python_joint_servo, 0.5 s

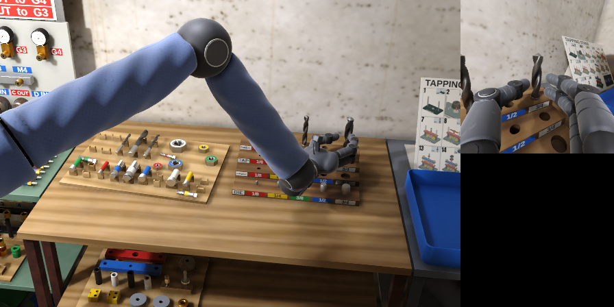R joints 13 109 -113 80 39 -61 -115, 33 -1309 126, 19 -98 2, -98 -19 0, 28, tips 0 -26 177, 15 25 178, -15 25 178. Torso joints 663. Base. Camera -827 -118 967, 64 -56 -53, -66 -76 1
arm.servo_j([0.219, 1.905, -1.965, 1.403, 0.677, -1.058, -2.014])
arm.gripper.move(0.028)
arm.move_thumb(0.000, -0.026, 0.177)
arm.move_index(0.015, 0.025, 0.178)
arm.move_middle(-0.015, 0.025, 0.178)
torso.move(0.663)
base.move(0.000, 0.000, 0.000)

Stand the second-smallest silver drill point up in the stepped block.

arm.servo_j([0.185, 2.103, -1.819, 1.659, 0.582, -0.844, -2.079])
arm.gripper.move(0.016)
arm.move_thumb(0.000, -0.020, 0.177)
arm.move_index(0.015, 0.021, 0.178)
arm.move_middle(-0.015, 0.021, 0.178)
